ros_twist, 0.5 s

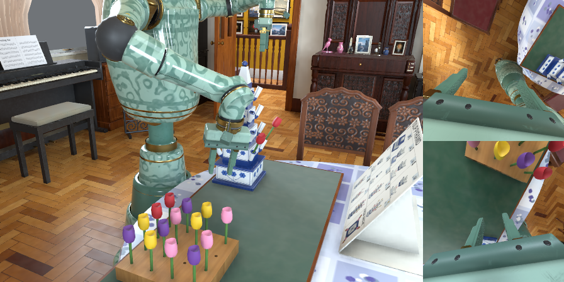R 339 -403 175, -17 8 -98, -92 -37 13, 39. L 349 340 421, -1 0 -100, 1 -100 0, 110. Base. Camera 531 -1238 568, -24 91 -34, 97 25 1

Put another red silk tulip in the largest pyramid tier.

right_twist: {linear: {x: -0.001, y: 0.000, z: 0.000}, angular: {x: 0.00, y: 0.00, z: 0.00}}
right_gripper: {position: 0.039}
left_twist: {linear: {x: -0.002, y: 0.000, z: 0.000}, angular: {x: 0.00, y: 0.00, z: 0.00}}
left_gripper: {position: 0.110}
cmd_vel: {linear: {x: -0.189, y: -0.030}, angular: {z: 0.175}}
